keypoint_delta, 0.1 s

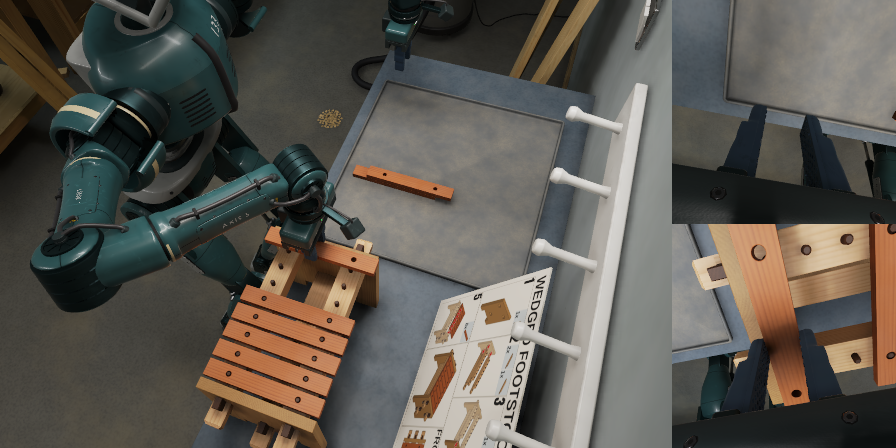R -90 799 439, 0 100 0, -36 0 -93, 27. L 93 866 948, 0 100 1, -39 1 -92, 30. Base. Camera 1863, -6 86 51, 100 7 0

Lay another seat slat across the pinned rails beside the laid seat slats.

R478506459489499473508499523 L500500500 B500500500
